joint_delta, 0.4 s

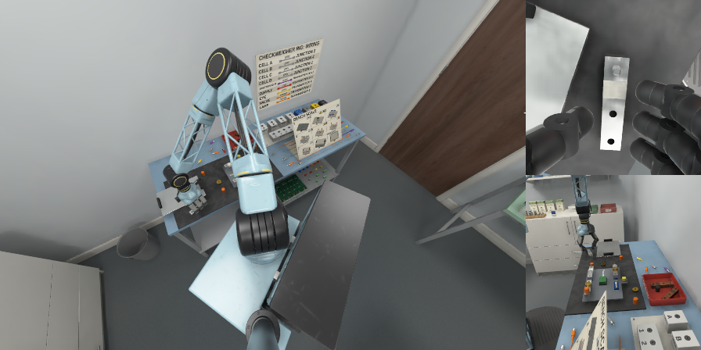R joints 51 61 50 131 -91 43 -100, 516 -49 67, 0 0 -100, -99 17 0, 35, tips 0 -30 176, 30 28 178, 0 28 178, -30 28 178. Torso joints 628. Base. Camera -24 140 968, 28 -50 -82, -87 -49 0

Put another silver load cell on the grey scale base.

R488533475489451498530481t500509500i500492500m500491500r500492500 B500500500
